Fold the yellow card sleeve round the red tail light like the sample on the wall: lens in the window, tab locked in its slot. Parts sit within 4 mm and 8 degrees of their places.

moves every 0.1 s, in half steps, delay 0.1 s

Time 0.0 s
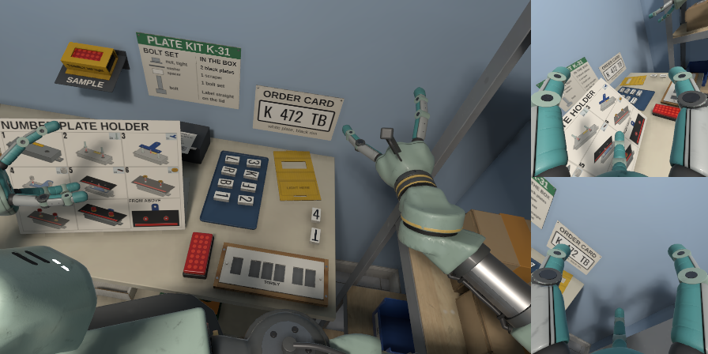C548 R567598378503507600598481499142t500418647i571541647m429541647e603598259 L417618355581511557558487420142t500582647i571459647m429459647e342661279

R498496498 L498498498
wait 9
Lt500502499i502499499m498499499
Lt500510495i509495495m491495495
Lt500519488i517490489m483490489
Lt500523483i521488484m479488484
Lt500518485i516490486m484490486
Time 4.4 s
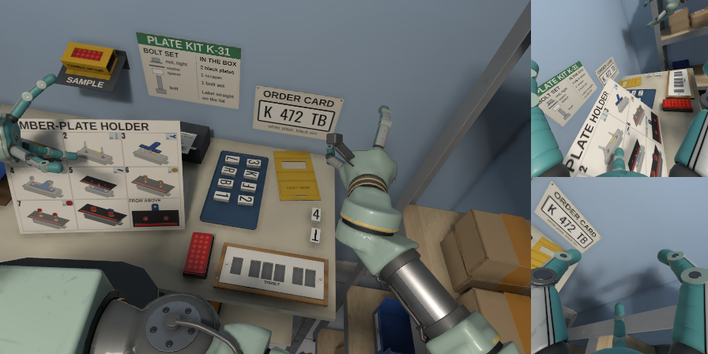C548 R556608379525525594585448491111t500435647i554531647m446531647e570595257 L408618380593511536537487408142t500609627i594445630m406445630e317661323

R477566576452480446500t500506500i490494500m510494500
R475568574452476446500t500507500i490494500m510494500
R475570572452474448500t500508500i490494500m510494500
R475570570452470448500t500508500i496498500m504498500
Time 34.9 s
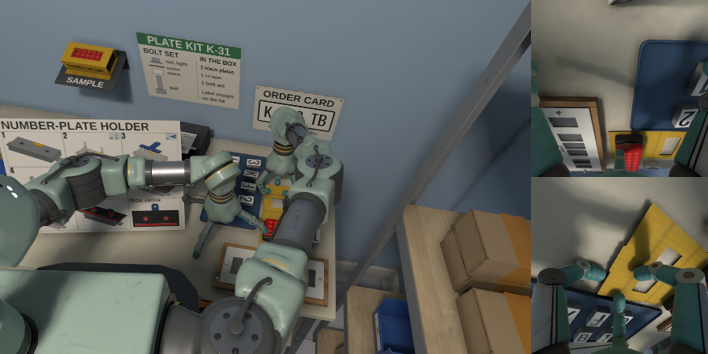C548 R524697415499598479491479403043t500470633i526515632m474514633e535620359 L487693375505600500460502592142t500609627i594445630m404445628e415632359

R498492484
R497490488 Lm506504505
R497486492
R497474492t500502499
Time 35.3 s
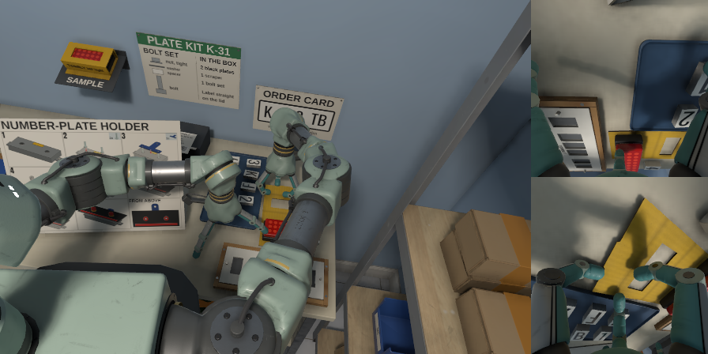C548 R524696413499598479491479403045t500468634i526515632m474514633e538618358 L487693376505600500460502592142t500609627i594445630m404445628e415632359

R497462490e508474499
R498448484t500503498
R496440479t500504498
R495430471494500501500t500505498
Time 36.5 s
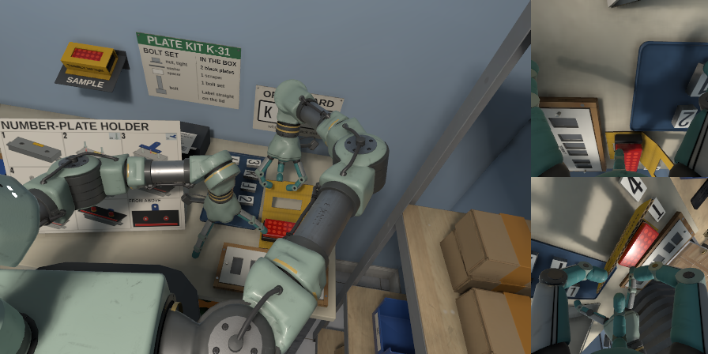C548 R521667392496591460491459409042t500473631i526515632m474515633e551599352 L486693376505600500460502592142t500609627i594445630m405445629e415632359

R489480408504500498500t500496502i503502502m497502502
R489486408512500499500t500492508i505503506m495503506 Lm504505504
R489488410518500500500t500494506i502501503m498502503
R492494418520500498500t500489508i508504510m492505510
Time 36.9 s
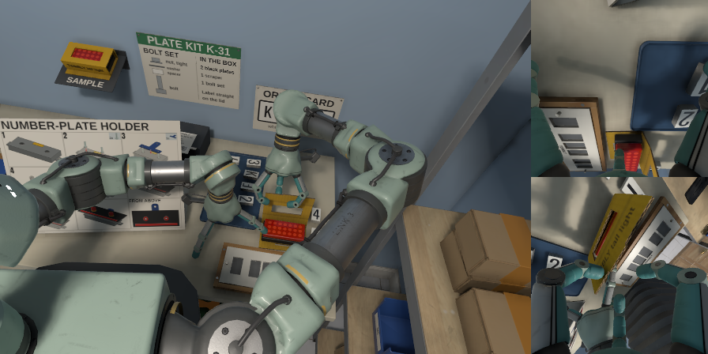C548 R520665375497594467491467406056t500464638i531518637m469518637e563595341 L486693375505600500460502592142t500609627i594445630m405445629e415632359

R491502424520500498500t500495504i503501503m498502503
R492512433518500498500t500491506i509505508m492505508
R491520440514500500500t500495503m494503505
R494526453t500498501 Lm503505504
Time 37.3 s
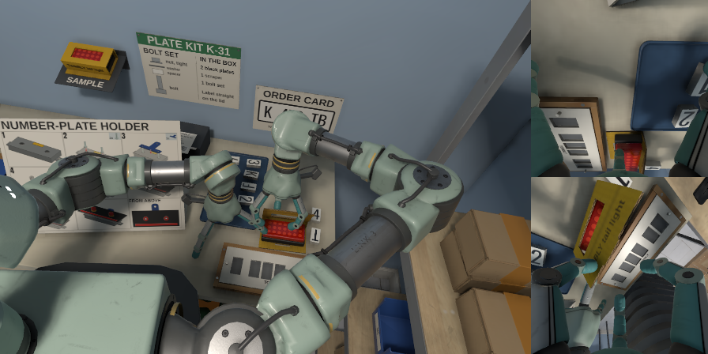C548 R519666365498597477491477403075t500454644i539522645m461523646e571597332 L486693375505600500460502592142t500609627i594445630m405445629e415632359

R494526465t500502499m498501501
R495524473500500500500t500503499 L496506500
R496520481t500502500 L498504498
R497510490500500500500t500501501 L502498498
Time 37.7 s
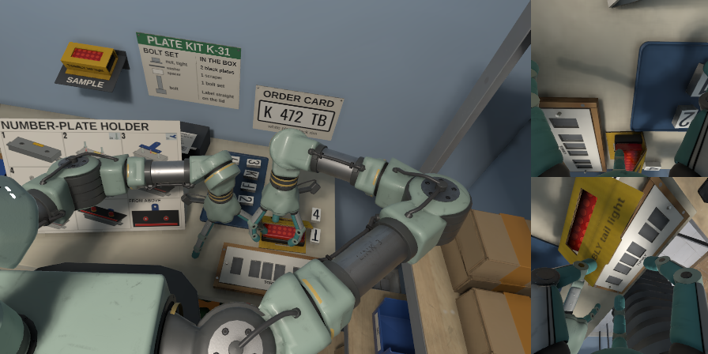C548 R518671360498598478491478403076t500456643i541523646m459524647e573599329 L486693375504600500460502592142t500609627i594445630m404444628e415632359

R500500500t500500502 L504492498
R500492504502500500500t500499502 L502486498m503506504
R499492506t500498502 L500482498
L494482499m502504503
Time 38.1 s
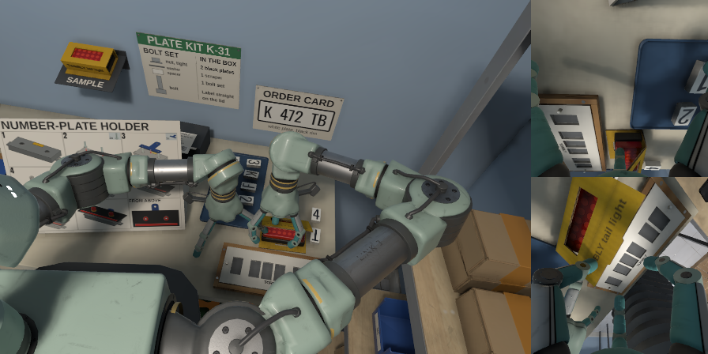C548 R518671360498598479491479403076t500456645i541523647m459524647e573599329 L487691375502600500459501591142t500609627i594445630m406448631e417630359

R498498498t500498501 L488482499m501501502
R497506490502500498500t500498501 L474484499m499497499
R496516483504500498500t500498501 L462484501m498496497
R496526479506500499500t500498501 L452480512m498496497
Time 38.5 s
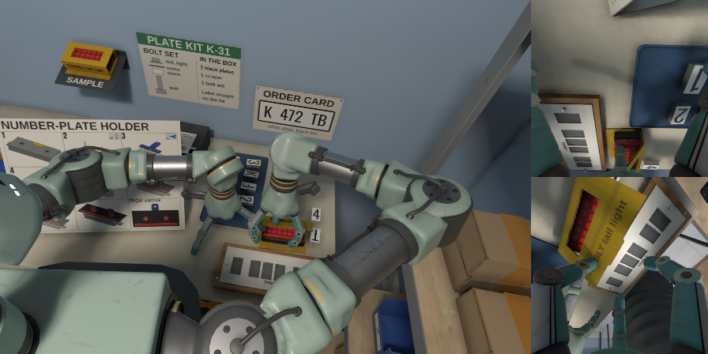C548 R518672359499598480491480402078t500454646i541523647m459524647e573600329 L484689376500600500459500591142t500609627i594445630m406447631e414628360

R496532479 L453476519
R496536479506500501500 L476476515
R498540482506500499500t500499500 L507484505
R498538486506500499500e502516496 L539494495
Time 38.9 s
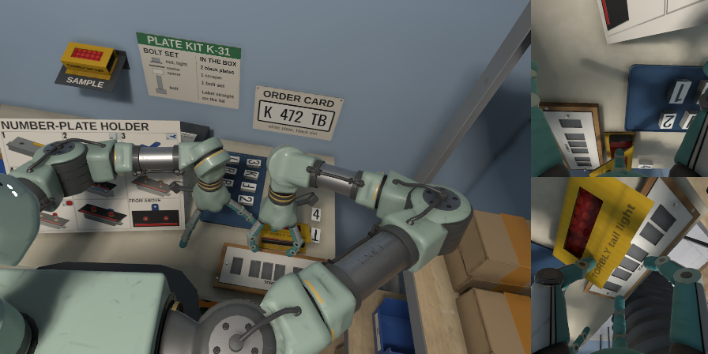C548 R518678356499599484491484402078t500454647i541523647m459524647e575604327 L479686378500600500459500591142t500609627i594445630m404445629e410625362

R499534490 L551504492
R499526494502500500500t500498500 L539516495
R498516496 L517524496
R498508498 L500528498
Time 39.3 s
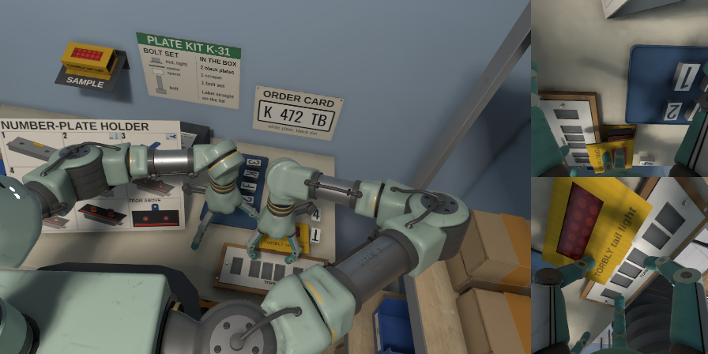C548 R518683356499599486491486401079t500453647i541523647m459524647e575605326 L486688378500600500459500591142t500609627i594445630m404445629e418626360

R496500498 L496526498
R496490498
R500478500500500500500t500494500i504502500m496502500
R508474515504500498500t500490500i507505500m492504500 L498504498
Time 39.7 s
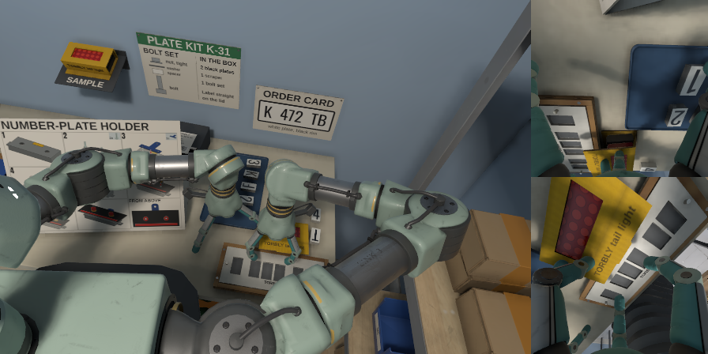C548 R518682355499599487491487401081t500451647i542524647m459524647e575605326 L486691378501600500459501591142t500609627i594445630m403444627e417629359

R518476532508500499500t500497500i504502500m496502500 Lm502502502
R530486550514500498500t500492500i508505500m492505500
R537498561516500498500t500497500i504502500m496502500 Lm503502503
R535512563516500498500t500489500i510506500m490506500 Lm503502502
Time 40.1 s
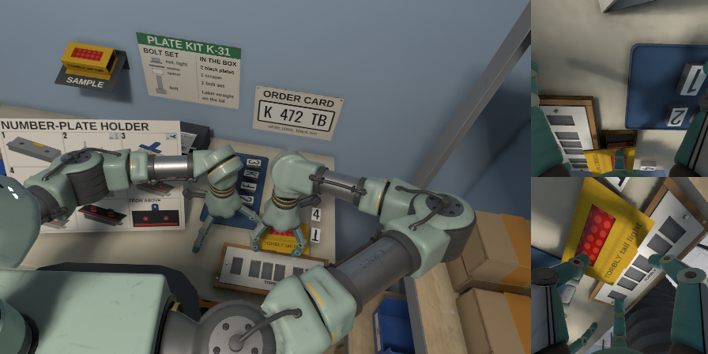C548 R522680363500600493490493401099t500442647i549528647m450528647e576604325 L486691378502600500459501591142t500609627i594445630m404444628e417629359

R529518556514500498500t500491500i509505500m492505500
R516516536510500499500i507504500 Lm502502502
hold
R500500502
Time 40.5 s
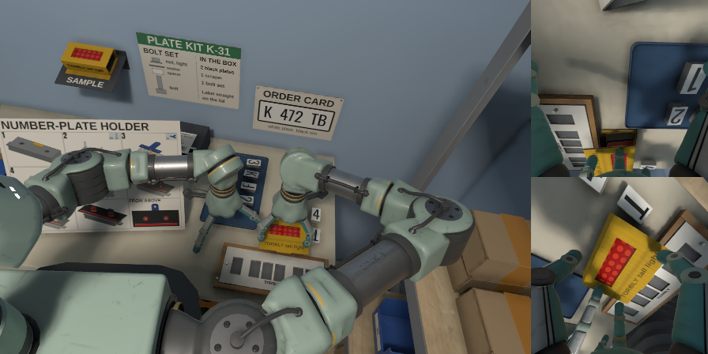C548 R527683371500600500490500400117t500433647i558533647m443533647e576606325 L486691378503600500459501591142t500609627i594445630m405445629e417629360

hold
hold
R503502506t500503500i498499500m502499500
R506506513500498500500t500507500i495497500m505497500
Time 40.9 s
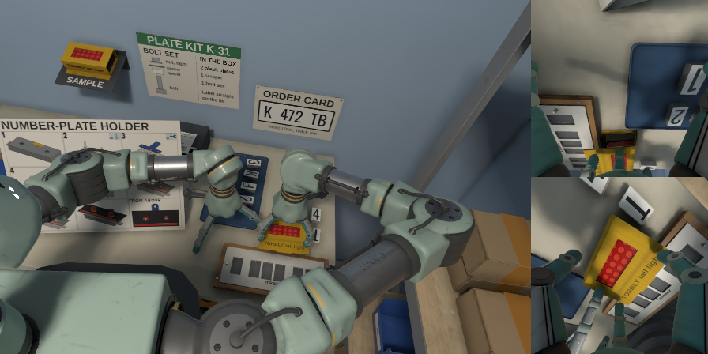C548 R527683371500600500490500400117t500434647i557533647m443533647e576606325 L486691378502600500459501591142t500609627i594445630m404445628e417629359

R506512519t500502500i498499500m502499500
R502514516t500505501i495497501m505497501
R501512510t500498500i501501500m499501500
R500510504
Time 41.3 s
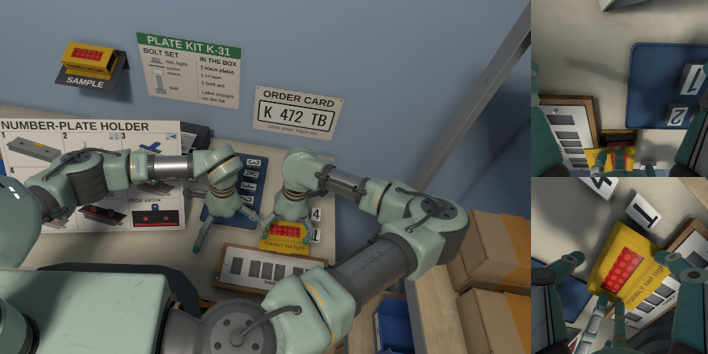C548 R528685374500600500491500400109t500439647i554532647m446532647e575608326 L486691378502600500459501591142t500609627i594445630m404445628e417629359

R500508504 L496502500
R499506506m498499500 L498502504
R501506510i502498500 L497502510
R501506512m497497500 L498502514
